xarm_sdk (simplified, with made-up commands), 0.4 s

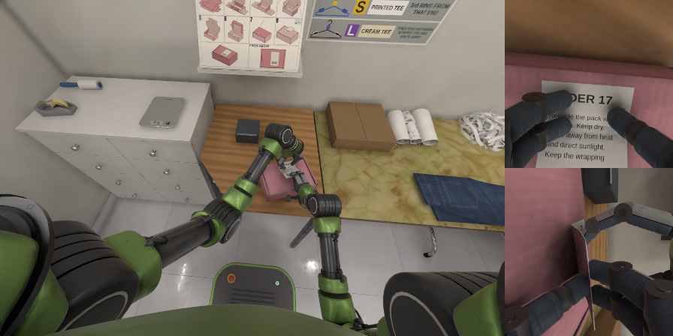R 523 -136 845, 90 30 -31, 29 9 95, 0, tips 0 -7 144, 12 6 146, -12 6 146. L 596 -112 827, 4 0 -100, 32 -95 1, 28, tips 0 24 146, 12 -22 147, -12 -21 146. Base. Camera 103 5 1532, 54 5 -84, 9 -100 0
right.set_servo_cartesian([522.7, -136.0, 845.3, 108.0, -0.2, 108.5])
right.set_gripper_position(0)
right.move_thumb(0.0, -6.8, 144.1)
right.move_index(11.5, 6.0, 146.3)
right.move_middle(-11.5, 6.0, 146.4)
left.set_servo_cartesian([596.1, -111.7, 826.8, 179.2, -2.3, 18.7])
left.set_gripper_position(187)
left.move_thumb(0.0, 23.5, 145.6)
left.move_index(11.5, -21.7, 146.5)
left.move_middle(-11.5, -21.1, 145.6)
base.move(0.0, 0.0, 0.0)

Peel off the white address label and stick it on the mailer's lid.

right.set_servo_cartesian([522.2, -136.0, 845.2, 108.0, -0.2, 108.5])
right.move_thumb(0.0, 1.3, 140.4)
right.move_index(11.5, -0.5, 143.2)
right.move_middle(-11.5, -0.7, 143.2)
left.set_servo_cartesian([594.4, -111.0, 804.4, 179.3, -2.2, 18.8])
left.set_gripper_position(240)
left.move_thumb(0.0, 26.7, 145.1)
left.move_index(11.5, -25.8, 146.7)
left.move_middle(-11.5, -26.4, 146.8)
